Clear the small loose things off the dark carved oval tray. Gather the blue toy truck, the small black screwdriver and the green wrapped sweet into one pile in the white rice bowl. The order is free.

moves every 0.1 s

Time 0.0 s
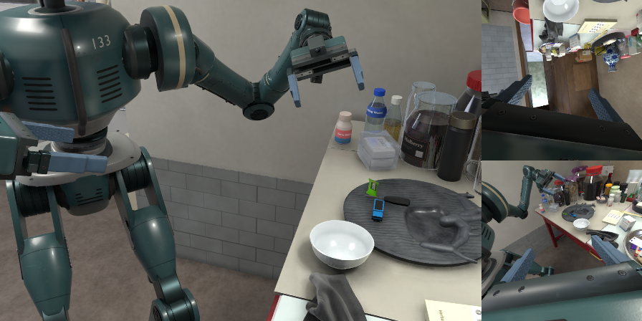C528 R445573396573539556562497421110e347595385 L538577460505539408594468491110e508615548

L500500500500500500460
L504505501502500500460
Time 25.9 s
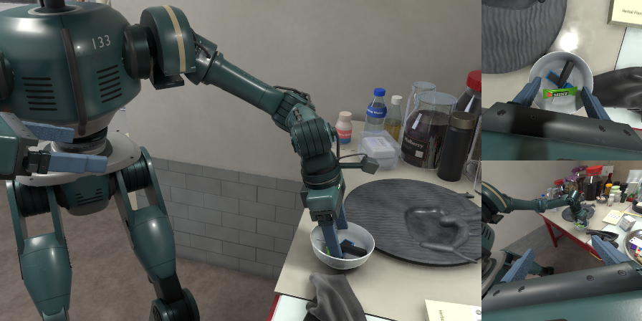C528 R445573396573539556561497421110e347595385 L544638429530595490469500405077e528605507

L497474502
L493467506e509483501
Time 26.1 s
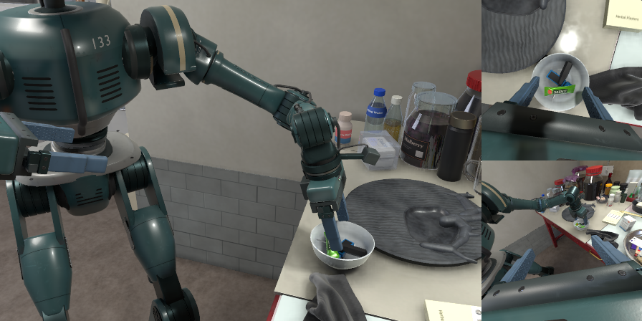C528 R445573396573539556562497421110e347595385 L544632429530595490469500405088e529604506

L485464515e513472510
L477466523e514467519
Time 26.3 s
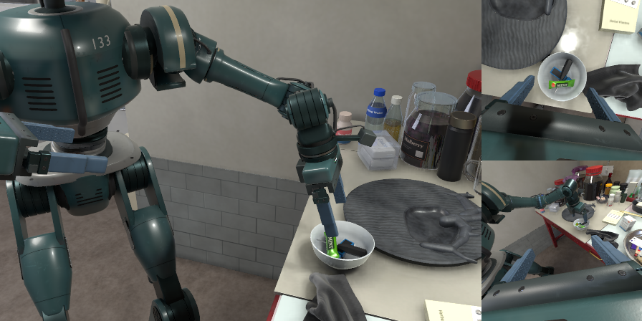C528 R445573396573539556562497421110e347595385 L541624432530595490469500405106e532598508

L473470526500500500500e512465521
L474475525e509467520
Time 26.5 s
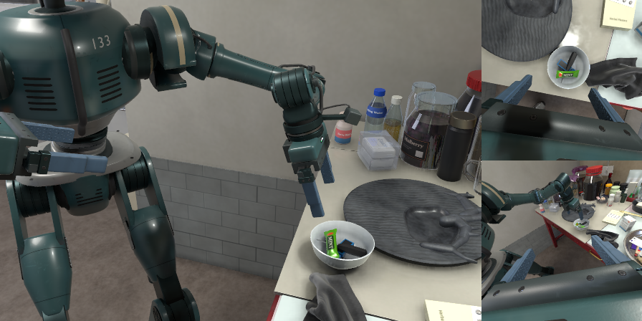C528 R445573396573539556562497421110e347595385 L535618438531595490468500405110e534590512

L479482520e505476514
L486488514e502487508
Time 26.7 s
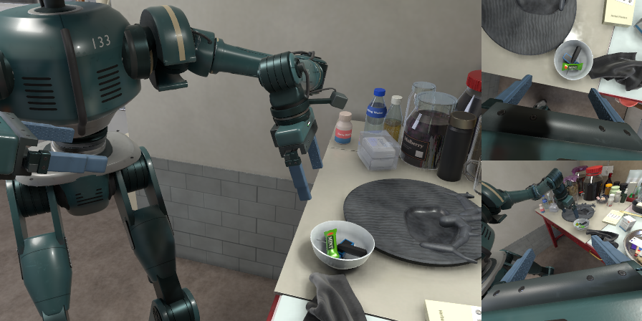C528 R445573396573539556562497421110e347595385 L530613442531595490469500405110e536585516

L493494507e501494504
hold
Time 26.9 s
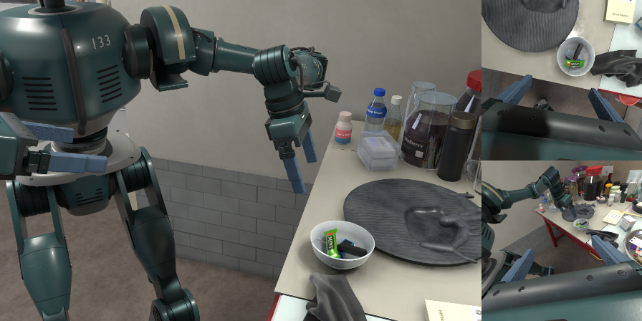C528 R445573396573539556562497421110e347595385 L528612444531595490469500405110e536583517

hold
hold
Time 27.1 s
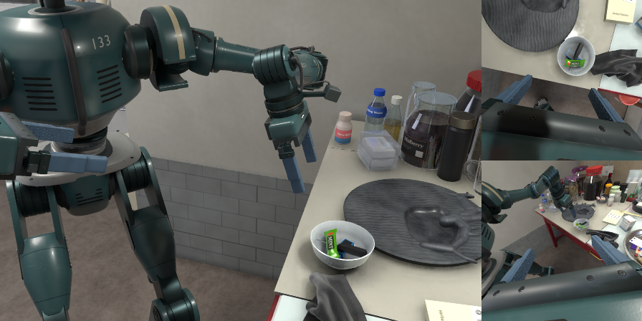C528 R445573396573539556562497421110e347595385 L528612444531595490469500405110e536583517

hold
L500500500
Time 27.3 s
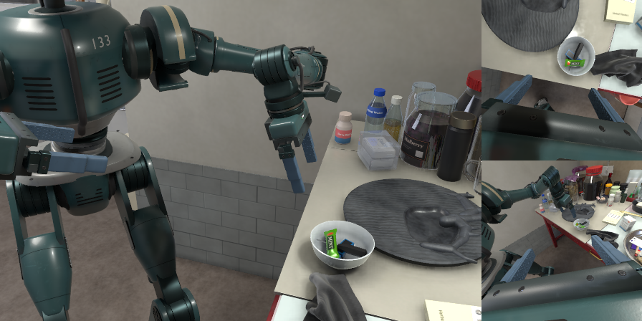C528 R445573396573539556562497421110e347595385 L528612444530595490469500405110e536583517

hold
hold
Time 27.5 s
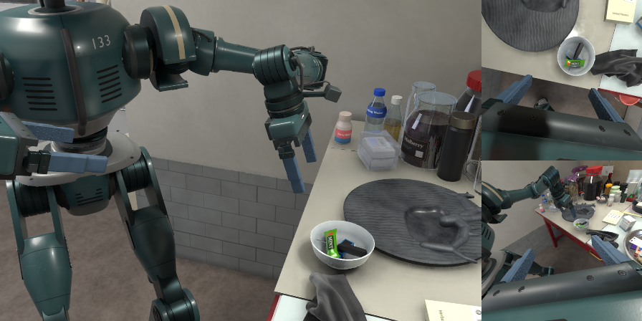C528 R445573396573539556562497421110e347595385 L528612444530595490469500405110e536583517

hold
hold
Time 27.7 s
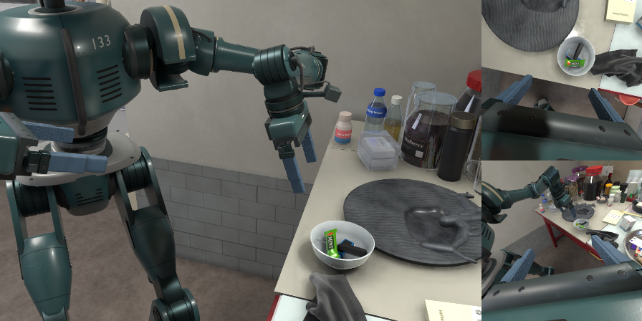C528 R445573396573539556562497421110e347595385 L528612444530595490469500405110e536583517

done
